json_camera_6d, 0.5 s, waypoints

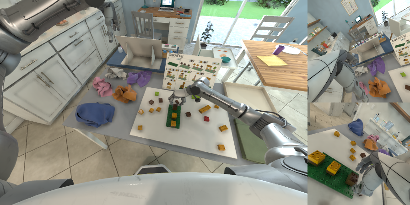R 167 10 798, 0 60 80, -97 -20 14, 45, tips 14 20 134, 26 81 135, 7 82 135, -11 45 64. L -180 -317 493, 0 59 80, 6 80 -59, 104, tips 9 10 133, 25 -112 135, 6 -113 135, -11 -113 131. Base. Camera 724, 0 -59 -81
{"right": {"position": [0.167, 0.010, 0.798], "rotation": [-0.241, 0.779, -0.578, -0.970, -0.196, 0.140], "gripper": 0.045, "thumb": [0.014, 0.020, 0.134], "index": [0.026, 0.081, 0.135], "middle": [0.007, 0.082, 0.135], "ring": [-0.011, 0.045, 0.064]}, "left": {"position": [-0.180, -0.317, 0.493], "rotation": [0.998, -0.049, 0.038, 0.062, 0.802, -0.593], "gripper": 0.104, "thumb": [0.009, 0.010, 0.133], "index": [0.025, -0.112, 0.135], "middle": [0.006, -0.113, 0.135], "ring": [-0.011, -0.113, 0.131]}, "base": [0.000, 0.000, 0.000]}

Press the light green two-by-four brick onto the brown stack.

{"right": {"position": [0.237, -0.037, 0.804], "rotation": [-0.731, 0.551, -0.402, -0.682, -0.588, 0.434], "gripper": 0.046, "thumb": [0.013, 0.020, 0.134], "index": [0.025, 0.082, 0.135], "middle": [0.007, 0.082, 0.135], "ring": [-0.011, 0.043, 0.071]}, "left": {"position": [-0.179, -0.317, 0.493], "rotation": [0.998, -0.050, 0.038, 0.062, 0.803, -0.593], "gripper": 0.104, "thumb": [0.009, 0.010, 0.133], "index": [0.025, -0.112, 0.135], "middle": [0.006, -0.113, 0.135], "ring": [-0.011, -0.113, 0.131]}, "base": [0.000, 0.000, 0.000]}
